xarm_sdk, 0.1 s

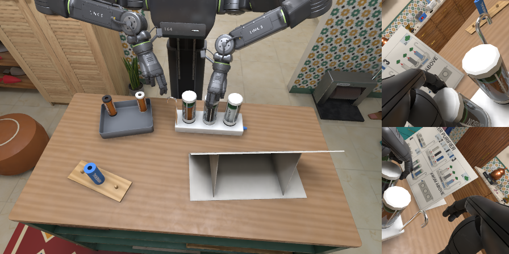R 447 -60 248, 0 0 -100, 82 57 0, 70, tips 13 -2 105, 20 80 106, 6 80 106, -8 34 55, -18 33 50. L 424 136 165, -1 0 -100, -98 21 1, 49, tips 12 -9 105, 20 -71 105, 5 -72 105, -9 -34 52, -18 -34 47. Base. Camera 1012 85 775, -59 -3 -80, -6 100 2
right.set_servo_cartesian([446.9, -60.1, 248.0, -179.9, 0.2, 124.9])
right.set_gripper_position(737)
right.move_thumb(12.7, -2.2, 104.7)
right.move_index(20.4, 80.2, 105.7)
right.move_middle(5.6, 80.4, 105.5)
right.move_ring(-8.4, 34.0, 55.5)
right.move_little(-17.9, 32.8, 50.0)
left.set_servo_cartesian([423.6, 136.4, 164.7, 179.2, -0.1, -101.9])
left.set_gripper_position(519)
left.move_thumb(12.3, -9.4, 104.5)
left.move_index(19.9, -70.7, 105.4)
left.move_middle(5.2, -71.7, 104.9)
left.move_ring(-8.5, -34.2, 51.8)
left.move_little(-17.6, -33.7, 46.8)
base.move(0.0, 0.0, 0.0)

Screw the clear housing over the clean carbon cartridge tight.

right.set_servo_cartesian([446.7, -60.2, 248.1, -179.9, 0.2, 124.9])
right.set_gripper_position(740)
right.move_thumb(12.9, -2.8, 104.6)
right.move_index(20.3, 80.4, 105.7)
right.move_middle(5.6, 80.2, 105.5)
right.move_ring(-8.4, 34.0, 55.6)
right.move_little(-17.7, 32.9, 50.1)
left.set_servo_cartesian([422.8, 138.2, 164.0, 179.4, -0.6, -135.4])
left.set_gripper_position(365)
left.move_thumb(15.1, -40.9, 96.5)
left.move_index(18.5, -53.5, 103.5)
left.move_middle(5.3, -54.1, 101.1)
left.move_ring(-8.6, -34.2, 50.3)
left.move_little(-17.5, -33.6, 45.2)
base.move(-0.1, 0.0, 0.0)
